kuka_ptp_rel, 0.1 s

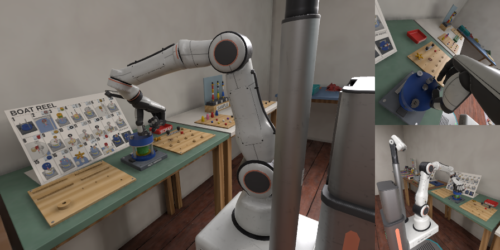R joints -16 7 97 -68 100 73, 574 8 118, 0 0 -100, 16 -99 0, 17, tips 23 37 156, 25 89 156, 9 62 105, -14 57 93, -30 56 84. Torso joints 365. Base. Camera -160 533 426, 66 -69 -30, -74 -67 -8

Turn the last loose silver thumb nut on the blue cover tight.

PTP_REL {A1 -0.95, A2 0.68, A3 -0.86, A4 -0.26, A5 0.93, A6 0.22}
GRIP(8.2)
